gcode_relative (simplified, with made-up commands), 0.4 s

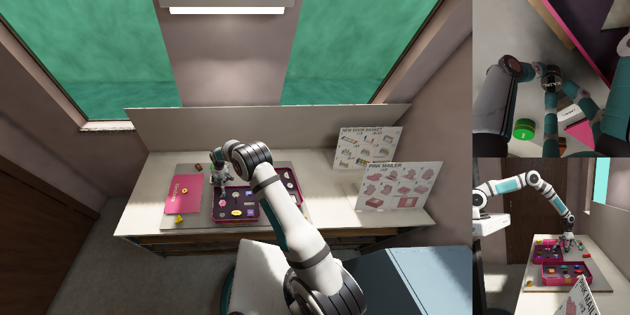R 549 411 41, 0 0 -100, -13 99 0, 29, tips 0 -23 146, 113 -37 129, 13 18 146, -13 18 147, -112 -36 130. Base. Camera 19 205 920, 64 13 -76, 20 -98 0

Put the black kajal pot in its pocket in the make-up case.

G91 G1 X-0.9 Y0.5 Z1.9 A0.0 B0.0 C0.0 S10.8
M100 (thumb) 0.0 2.3 -0.2
M100 (middle) -1.4 -1.1 -0.2
M100 (ring) 1.8 -1.8 -0.6
